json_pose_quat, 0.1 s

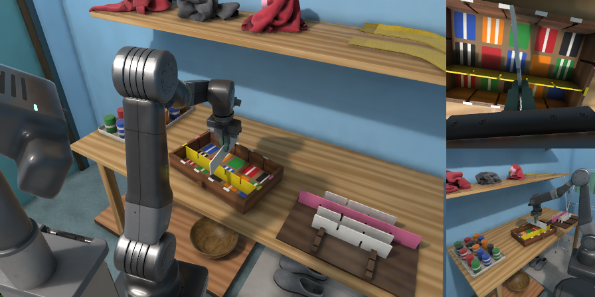R 512 -97 140, 6 -4 -100, -23 -97 2, 3. Base. Camera -315 -293 768, 78 19 -60, 24 -97 1
{"arm": {"position": [0.512, -0.097, 0.140], "rotation": [0.015, 0.993, -0.116, 0.033], "gripper": 0.003}, "base": [0.000, 0.000, 0.000]}

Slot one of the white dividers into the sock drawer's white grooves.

{"arm": {"position": [0.545, -0.051, 0.139], "rotation": [0.012, 0.980, -0.194, 0.039], "gripper": 0.000}}
